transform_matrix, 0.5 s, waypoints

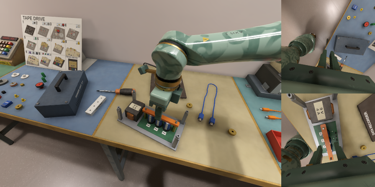R 462 -69 927, 0 0 -100, 87 -49 0, 40. L 440 361 1123, 0 0 -100, 100 0 0, 12. Base. Head 0 43. Camera 205 0 1254, 73 0 -68, 0 -100 0
right matrix: 0.486 0.874 -0.001 0.462 0.874 -0.486 0.004 -0.069 0.003 -0.003 -1.000 0.927; gripper: 0.040
left matrix: 0.002 1.000 -0.004 0.440 1.000 -0.002 0.004 0.361 0.004 -0.004 -1.000 1.123; gripper: 0.012
base: 0.000 0.000 0.000
head: 0.001 0.751

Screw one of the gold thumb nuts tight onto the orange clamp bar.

right matrix: -0.087 0.996 0.002 0.509 0.996 0.087 0.006 -0.141 0.006 0.002 -1.000 0.962
left matrix: 0.009 1.000 -0.007 0.439 1.000 -0.009 -0.005 0.361 -0.005 -0.007 -1.000 1.124
